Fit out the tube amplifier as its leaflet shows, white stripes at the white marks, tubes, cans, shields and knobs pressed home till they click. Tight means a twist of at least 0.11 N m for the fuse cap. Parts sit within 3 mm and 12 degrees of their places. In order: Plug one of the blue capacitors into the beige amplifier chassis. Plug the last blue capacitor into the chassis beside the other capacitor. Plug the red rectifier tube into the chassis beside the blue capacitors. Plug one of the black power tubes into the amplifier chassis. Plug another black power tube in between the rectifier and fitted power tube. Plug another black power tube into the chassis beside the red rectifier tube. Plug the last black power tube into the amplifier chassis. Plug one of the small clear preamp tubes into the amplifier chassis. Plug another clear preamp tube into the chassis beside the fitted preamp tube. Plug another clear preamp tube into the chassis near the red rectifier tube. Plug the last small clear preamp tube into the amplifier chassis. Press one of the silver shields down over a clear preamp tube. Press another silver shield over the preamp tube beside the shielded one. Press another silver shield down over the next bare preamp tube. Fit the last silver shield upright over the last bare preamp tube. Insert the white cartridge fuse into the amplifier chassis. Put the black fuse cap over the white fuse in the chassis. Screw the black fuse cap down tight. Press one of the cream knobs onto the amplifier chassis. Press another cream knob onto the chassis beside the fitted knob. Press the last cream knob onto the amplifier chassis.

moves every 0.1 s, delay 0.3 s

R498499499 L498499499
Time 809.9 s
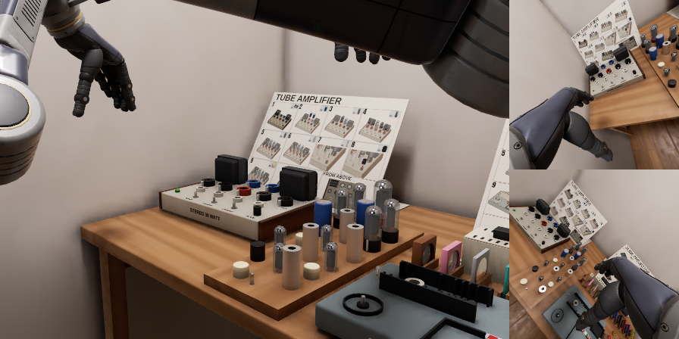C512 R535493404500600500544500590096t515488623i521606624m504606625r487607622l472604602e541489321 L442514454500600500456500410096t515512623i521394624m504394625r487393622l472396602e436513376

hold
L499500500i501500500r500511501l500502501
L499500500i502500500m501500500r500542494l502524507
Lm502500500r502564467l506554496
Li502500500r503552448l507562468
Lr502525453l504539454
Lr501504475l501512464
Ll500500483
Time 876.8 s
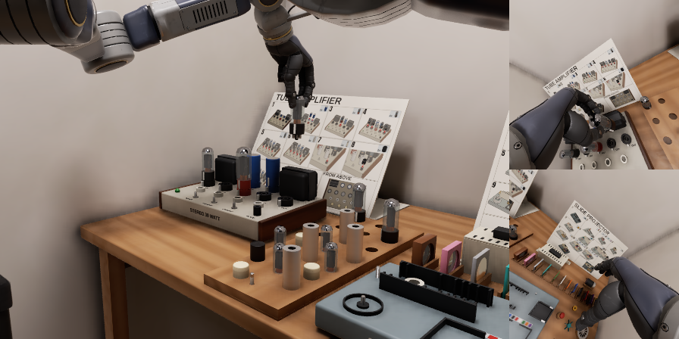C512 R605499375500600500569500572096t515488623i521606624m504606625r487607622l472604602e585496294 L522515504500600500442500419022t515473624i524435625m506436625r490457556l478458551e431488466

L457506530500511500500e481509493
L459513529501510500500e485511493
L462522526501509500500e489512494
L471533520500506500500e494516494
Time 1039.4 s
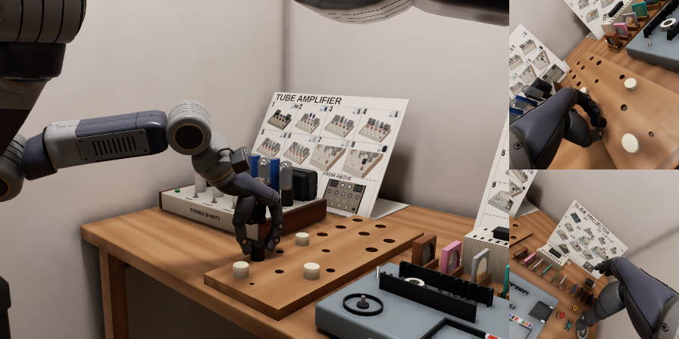C512 R605499375500600500569500572096t515488623i521606624m504606625r487607622l472604602e585495294 L506571443500600500416500446024t515473624i524435626m506434625r490460566l478461559e406533428

Lm500505500
Lt501495499i500504499m500501499r500500499
Lt501488498i499506499m500501499r500500497l501500498
Lt501490498m500500499
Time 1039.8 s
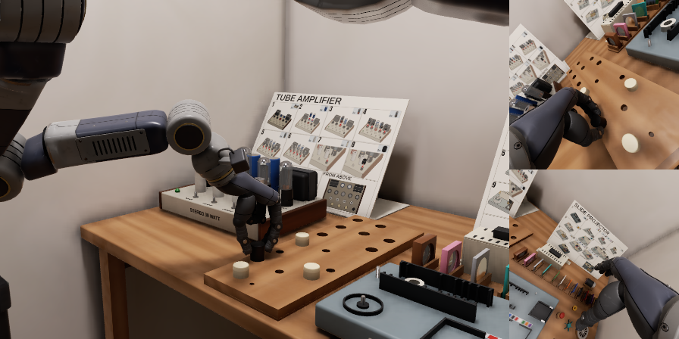C512 R605499375500600500569500572096t515488623i521606624m504606625r487607622l472604602e585495294 L506571443500600500416500446021t515474624i524438625m506439626r490460566l478461559e406533428

Lt501490498m500502499r500500497l501500497
L499498500m500503499r500500497
L499493500i499506498r500500497l500500498
L499487500m499504498r500500497l500500498
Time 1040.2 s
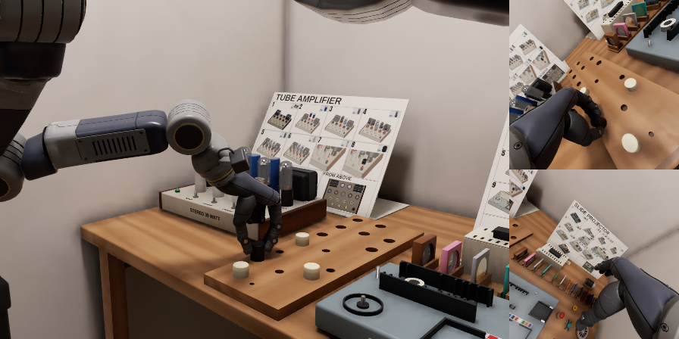C512 R605499375500600500569500572096t515488623i521606624m504606625r487607622l472604602e585495294 L506571443500600500416500446019t515472624i524438626m507438625r490460564l479461557e406533428

L499478503500501500500i499507498r500500497l500500498
L499470507500502500500
L499468516500504500500t501490497m500503499r500499497l500499498
L499470526500506500500
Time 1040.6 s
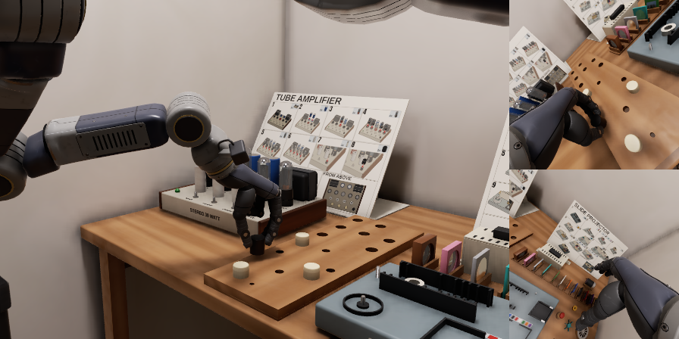C512 R605499375500600500569500572096t515488623i521606624m504606625r487607622l472604602e585495294 L506565444500600500415500447019t515472624i524439625m506439625r490460560l479461555e407533430

L499478535500506500500t501489497l500499498
L499486542500507500500i499507498r499499499
L499493545500507499500t501488497m500504498l500499499
L499498544500507499500t502487497i499508497r499499499l500499499e500483515
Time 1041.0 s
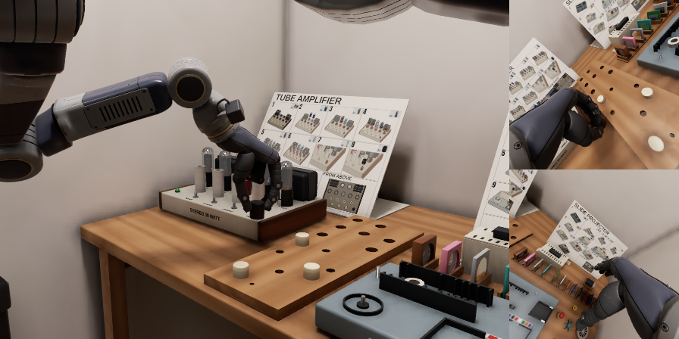C512 R605499375500600500569500572096t515488623i521606624m504606625r487607622l472604602e585495294 L506553455500600500411500454018t515472624i524439626m506439625r491459557l479460552e408526440

L499501539501506500500r500499499e502485513
L499502532501504500500r500498499e504491509
L499505521i498508498m500504499e503497504
L498507511500501499500
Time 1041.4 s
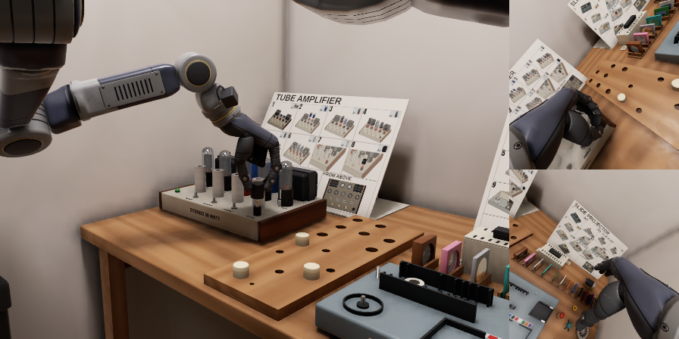C512 R605499375500600500569500572096t515488623i521606624m504606625r487607622l472604602e585495294 L506552474500600500407500463018t514472624i524439625m506439625r490458556l478458551e408518446

L498504504t502489497i498507498m500503499
Lt501492498i499507498m500502499
hold
hold
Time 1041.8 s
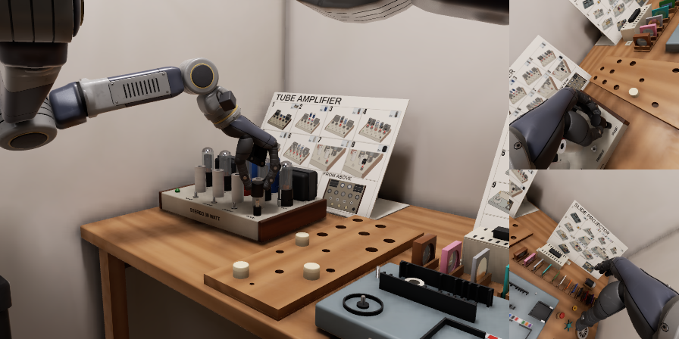C512 R605499375500600500569500572096t515488623i521606624m504606625r487607622l472604602e585495294 L506554481500600500406500466018t515472624i524439626m506438625r490457556l478458551e409518447

hold
L500500501496500499500
L500501502492500498500
L500503501494500498500
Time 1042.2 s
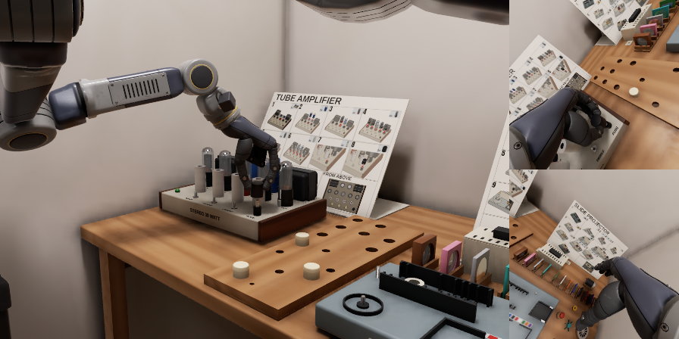C512 R605499375500600500569500572096t515488623i521606624m504606625r487607622l472604602e585495294 L506554481500600500406500466019t514472624i524439626m506438625r490457556l478458551e409518447

L499504500
L499506499
L499508499
L499507499
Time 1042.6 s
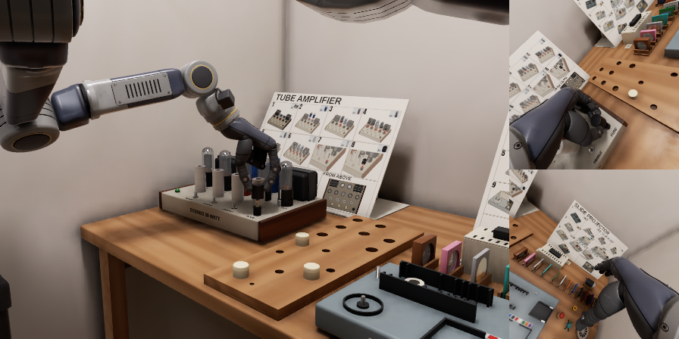C512 R605499375500600500569500572096t515488623i521606624m504606625r487607622l472604602e585495294 L506555481503600492406500466019t514472624i524439626m506438625r490457556l478458551e410518447

L499505499
L499503500
L499502500
L500502499
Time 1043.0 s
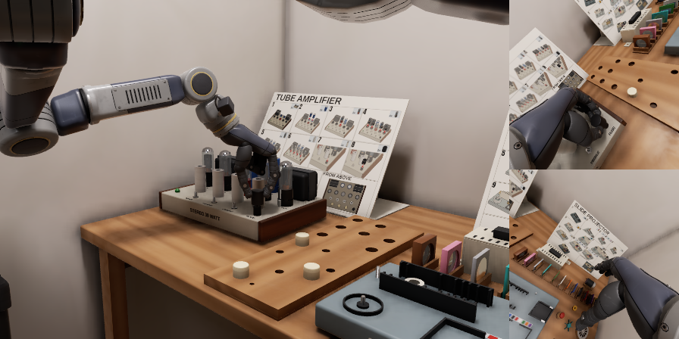C512 R605499375500600500569500572096t515488623i521606624m504606625r487607622l472604602e585495294 L506558481503600492406500466019t514472624i524439626m506438625r490457556l478458551e410520446

L499502499
L499503499t502491498
L499504500
hold
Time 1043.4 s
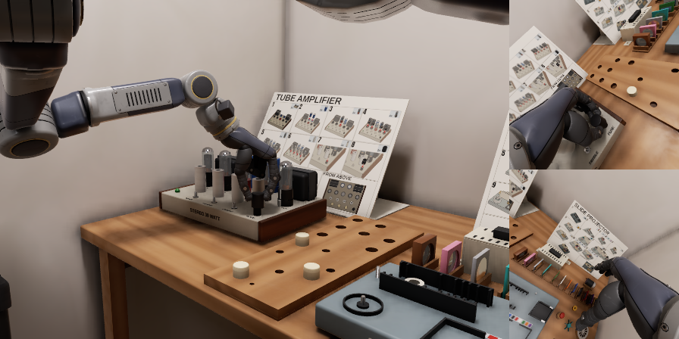C512 R605499375500600500569500572096t515488623i521606624m504606625r487607622l472604602e585495294 L506560481503600492406500466019t514472624i524439626m506438625r490457556l478458551e410521446

hold
Lt502489497i498508497
Lt502488497i498509497m500503499
L500500499500503501500t503487497
L500501500500519501500
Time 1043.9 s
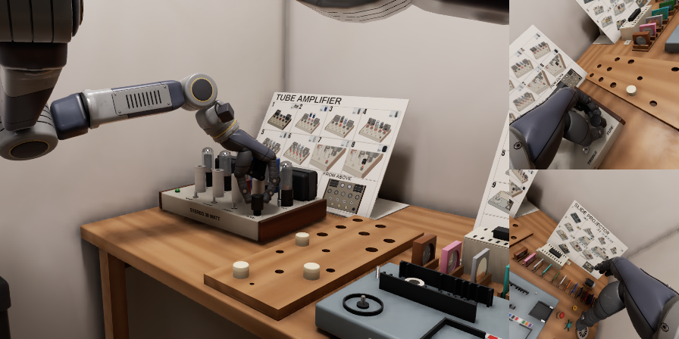C512 R605499375500600500569500572096t515488623i521606624m504606625r487607622l472604602e585495294 L506561481503600492406500466018t515472624i524439626m506439625r490457556l478458551e410521445

L500501500500537500500
L500501499500547500500t501487497
L500500499500551500500
L500500499499553500500e542478526
